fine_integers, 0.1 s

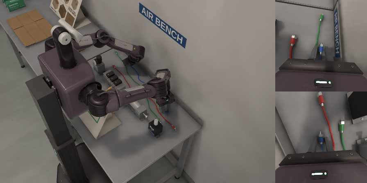R 538 -221 17, -6 -26 -96, -97 23 0, 27. L 594 298 20, 8 63 -77, 100 -3 8, 24. Base. Camera -245 -933 1513, 38 50 -78, 80 -60 1
53840,-22084,1673,18071,-22886,2518,2653,59438,29808,2020,-18606,-18486,-7388,2385,0,0,0

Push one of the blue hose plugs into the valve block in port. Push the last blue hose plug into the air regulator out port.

53851,-22164,1661,18034,-22833,2604,0,59543,29829,2049,-18600,-18484,-7390,0,-17,2,1
